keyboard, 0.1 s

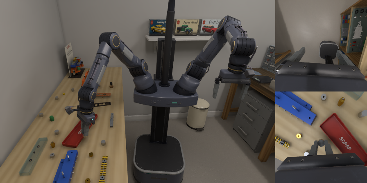R -280 623 700, -15 98 -15, -68 1 74, 22. L 417 376 671, 0 100 0, -100 0 7, 110. Base. Camera 697, 0 47 88, 100 -1 0

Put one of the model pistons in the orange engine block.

R> a6 r4 w22 e3 x8
